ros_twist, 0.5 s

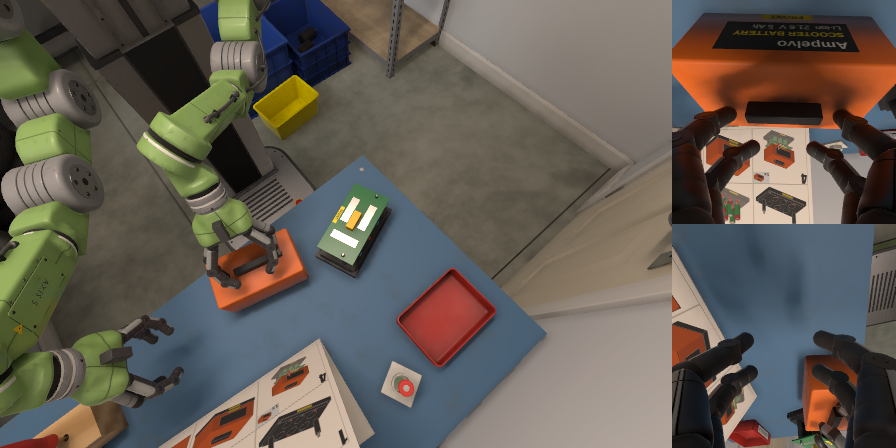R 562 -310 107, 6 25 -97, -97 23 0, 56, tips 18 -36 146, 18 36 147, -18 36 146, -18 -36 146. L 528 -107 106, 55 -14 -82, 23 97 -2, 91, tips 18 54 147, 18 -53 147, -18 -32 146, -18 32 146. Base. Camera 754 -31 675, -32 17 -93, 61 79 -7

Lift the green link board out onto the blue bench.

right_twist: {linear: {x: 0.000, y: 0.002, z: 0.000}, angular: {x: 0.00, y: 0.00, z: 0.00}}
right_gripper: {position: 0.056}
right_thumb: {thumb_x: 0.000, thumb_y: 0.000, thumb_z: 0.000}
right_index: {index_x: 0.000, index_y: 0.000, index_z: 0.000}
right_middle: {middle_x: 0.000, middle_y: 0.000, middle_z: 0.000}
right_ring: {ring_x: 0.000, ring_y: 0.000, ring_z: 0.000}
left_twist: {linear: {x: 0.001, y: 0.002, z: -0.001}, angular: {x: 0.00, y: 0.00, z: 0.00}}
left_gripper: {position: 0.084}
left_thumb: {thumb_x: 0.000, thumb_y: -0.015, thumb_z: 0.000}
left_index: {index_x: 0.000, index_y: 0.014, index_z: 0.001}
left_middle: {middle_x: 0.000, middle_y: -0.003, middle_z: 0.001}
left_ring: {ring_x: 0.000, ring_y: 0.004, ring_z: -0.001}
cmd_vel: {linear: {x: 0.000, y: 0.000}, angular: {z: 0.000}}
